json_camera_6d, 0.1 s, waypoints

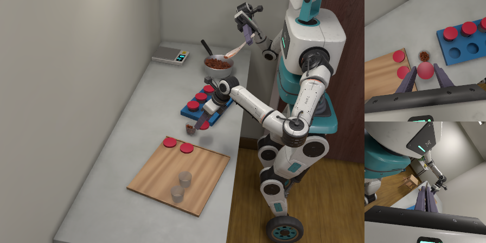R 316 -376 1739, -1 77 -64, -71 -46 -54, 3. L 86 4 1588, -35 54 77, 61 -49 62, 58. Base. Camera 1091, 1 -78 -63
{"right": {"position": [0.316, -0.376, 1.739], "rotation": [0.707, -0.450, -0.546, -0.708, -0.457, -0.539], "gripper": 0.003}, "left": {"position": [0.086, 0.004, 1.588], "rotation": [-0.712, -0.685, 0.157, 0.610, -0.492, 0.621], "gripper": 0.058}, "base": [0.000, 0.000, 0.000]}

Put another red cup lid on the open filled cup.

{"right": {"position": [0.315, -0.377, 1.739], "rotation": [0.702, -0.453, -0.550, -0.713, -0.457, -0.533], "gripper": 0.000}, "left": {"position": [0.081, 0.001, 1.592], "rotation": [-0.706, -0.689, 0.164, 0.619, -0.488, 0.616], "gripper": 0.055}, "base": [0.000, 0.000, 0.000]}
